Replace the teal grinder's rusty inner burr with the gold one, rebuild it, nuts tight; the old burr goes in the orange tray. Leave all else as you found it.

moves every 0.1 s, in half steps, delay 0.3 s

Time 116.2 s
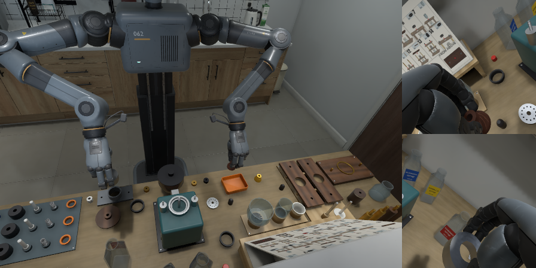C542 R441648363501600500527499404051t517513623i527580624m506580625r486543556e354578426 L551671404499600500473500596014t517468624i525438625m506438625r486457556e589578494

L522586521
L507572509e489544492
L500546502
L498518500
hold
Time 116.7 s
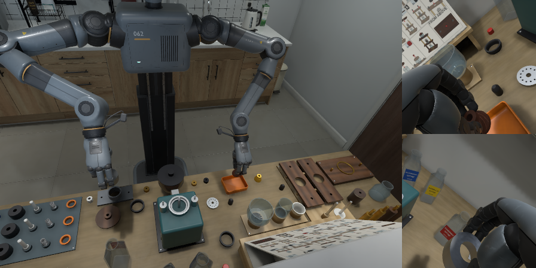C542 R441648363500600500527499404051t517513623i527580624m506580625r486543556e354577425 L560695413500600500473500596014t517468624i525438625m506438625r486457556e587591496

hold
hold
hold
L508524497
L511548494
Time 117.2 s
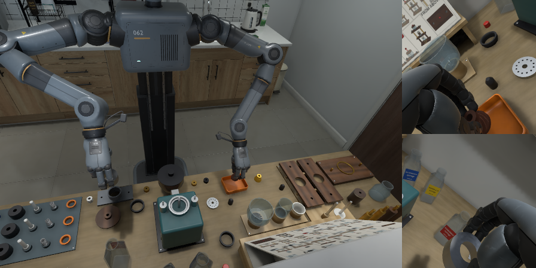C542 R441648363501600500527499404051t517513623i527580624m506580625r486543556e354577425 L559699413500600500473500596014t517468624i525438625m506438625r486457556e587592496

L508556497
L502548500
L500536502
L500522500
L500510502
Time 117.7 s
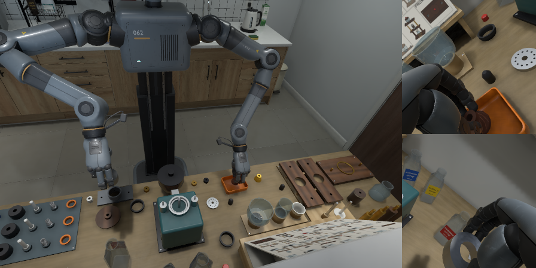C542 R441648363500600500527499404051t517513623i527580624m506580625r486543556e354577425 L561709412500600500473500596014t517468624i525438625m506438625r486457556e583601495

Lt500488496m500508496
hold
L500502500500500502500
hold
hold
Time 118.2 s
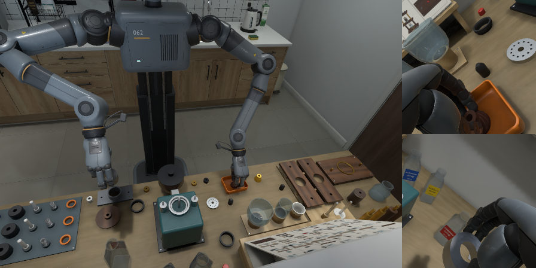C542 R440648363501600500527499404051t517513623i527580624m506580625r486543556e354577425 L561713412500600500473500596014t517469623i525438625m506438624r486457556e582604495

Lt500491498i500502499m500506498
Lt500497499i500501499m500502499
Lt500501500i500499500m500499500
Lt500501500i500499500
Lt500502500i500498500m500498500
Lt500502500i500497500m500497500
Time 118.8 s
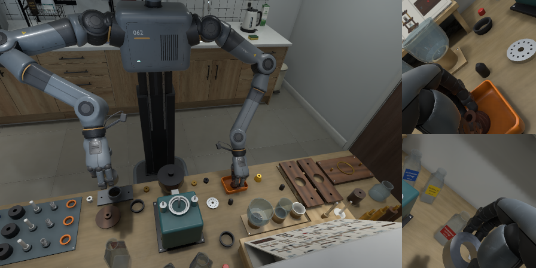C542 R440648363501600500527499404051t517513623i527580624m506580625r486543556e354577425 L561713412500600500473500596015t517470623i525438624m506438624r486457556e582604495

L500498500t500506500i501494500m500494500r500501502
L500496500t500507500i501492500m500492500r500502505
L500484500r500503506
L500470500r500502507
L500452502r500501505e518458499
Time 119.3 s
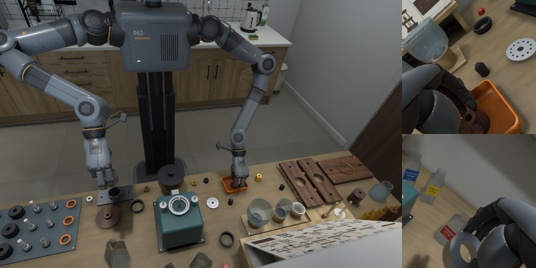C542 R441648363501600500527499404051t517513623i527580624m506580625r486543556e354577425 L561713412500600500473500596025t517475624i525433624m506433624r486457557e582603495

L505438503r500500504
L530438511
L560448523
L584470533
L599492539
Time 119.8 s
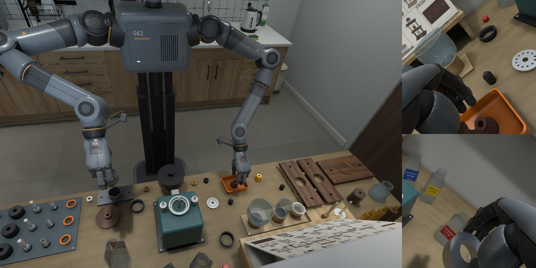C542 R441648363501600500527500404051t517513623i527580624m506580625r486543556e354577425 L562702412500600500473500596034t517479623i526428624m506428624r487460566e587592497

L604508540
L595516536
L563530525
L526542512
L507532503
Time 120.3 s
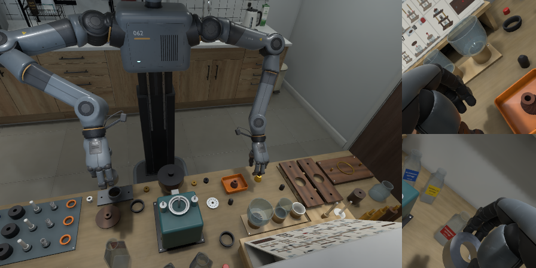C542 R441648363501600500527499404051t517513623i527580624m506580625r486543556e354577425 L586697422500600500473500596034t517479623i526428624m506428624r487460566e588586507

hold
hold
hold
hold
L502520500
